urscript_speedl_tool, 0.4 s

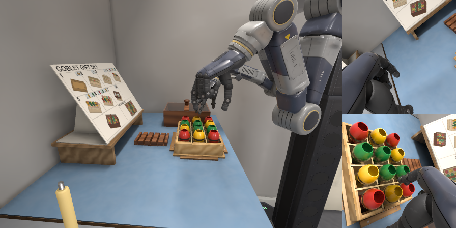R 173 232 809, -9 99 12, -77 1 -64, 96, tips 15 -12 123, 23 102 125, 6 106 125, -9 40 66, -22 38 59. L 102 114 428, 0 100 0, 100 0 -9, 39, tips 15 -10 125, 15 -83 125, 7 -44 74, -10 -40 66, -21 -39 60. Base. Camera 364, 0 30 95, 100 1 0

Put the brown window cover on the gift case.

speedl(in_tool([-0.091, -0.025, -0.022, 0.06, -0.02, 0.59]), a=5) # right
rq_move(82) # right
set_thumb([0.000, 0.052, 0.003]) # right
set_index([0.000, -0.047, 0.001]) # right
set_middle([0.000, -0.052, 0.001]) # right
set_ring([0.000, 0.000, 0.000]) # right
set_little([0.000, 0.000, 0.000]) # right
speedl(in_tool([0.000, 0.000, 0.000, 0.00, 0.00, 0.00]), a=5) # left
rq_move(152) # left
set_thumb([0.000, 0.000, 0.000]) # left
set_index([0.000, 0.000, 0.000]) # left
set_middle([0.000, 0.000, 0.000]) # left
set_ring([0.000, 0.000, 0.000]) # left
set_little([0.000, 0.000, 0.000]) # left
set_base([0.000, 0.000, 0.000])
